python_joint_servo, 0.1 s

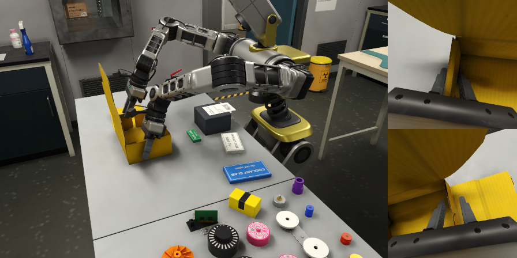R joints 109 30 -113 95 -100 63 69, 557 -120 77, 46 1 -89, 0 -100 -1, 32. L joints 111 16 -125 92 -99 67 74, 541 116 29, 41 23 -88, 0 -97 -25, 27. Torso joints 345. Base. Camera 659 970 623, -28 -81 -51, -94 34 -2
right.servo_j([1.903, 0.517, -1.979, 1.655, -1.750, 1.105, 1.210])
right.gripper.move(0.032)
left.servo_j([1.933, 0.286, -2.185, 1.599, -1.726, 1.171, 1.289])
left.gripper.move(0.027)
torso.move(0.345)
base.move(0.000, 0.000, 0.000)

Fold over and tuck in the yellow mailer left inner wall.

right.servo_j([1.961, 0.550, -1.949, 1.623, -1.593, 1.159, 1.089])
right.gripper.move(0.000)
left.servo_j([1.921, 0.283, -2.202, 1.605, -1.759, 1.156, 1.317])
left.gripper.move(0.026)
